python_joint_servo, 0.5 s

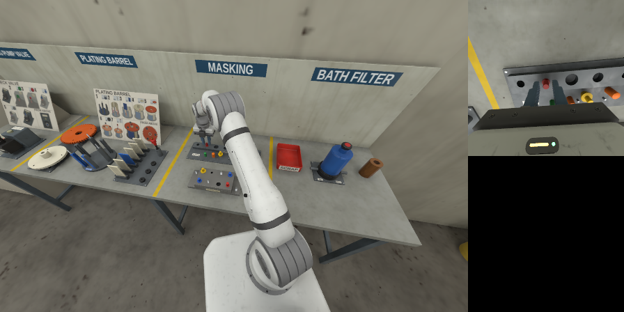R joints -15 53 71 0 56 36, 707 168 48, -1 0 -100, -36 -93 0, 26. Torso joints 514. Camera 1 135 694, 65 -13 -75, -19 -98 0
arm.servo_j([-0.254, 0.919, 1.243, 0.002, 0.986, 0.626])
arm.gripper.move(0.026)
torso.move(0.514)

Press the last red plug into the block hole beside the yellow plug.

arm.servo_j([-0.254, 0.932, 1.243, 0.002, 0.973, 0.626])
arm.gripper.move(0.000)
